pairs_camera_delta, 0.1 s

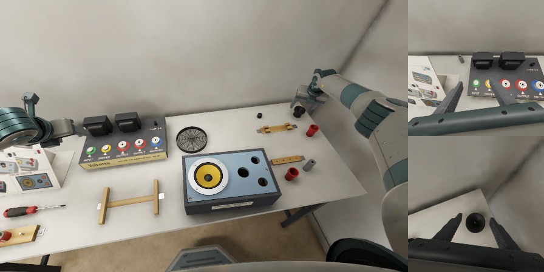R 529 -155 973, 14 30 94, 93 29 -23, 82. L -481 0 652, -20 8 98, 94 -27 21, 78. Base. Camera 724, 0 -62 -79

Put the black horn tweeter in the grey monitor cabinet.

R: position x=+0 y=+1 z=+0 grip=-36 | L: position x=+0 y=+0 z=+0 | base forward=+0 left=+0 turn_left=+0.0
